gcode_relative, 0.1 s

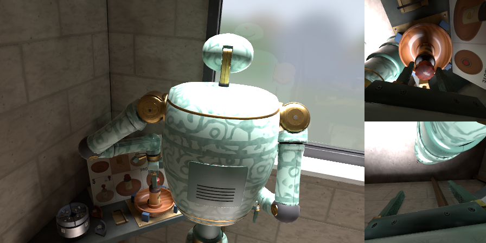R 179 -157 39, 0 1 -100, 0 100 1, 110. L 232 265 155, 1 -8 -100, 99 13 0, 55. Base. Camera -941 53 953, 92 8 -38, 11 -99 5

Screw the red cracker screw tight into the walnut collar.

T2 G91 G1 X0.3 Y-0.3 Z-0.2 A0.0 B0.3 C11.8 S54.9
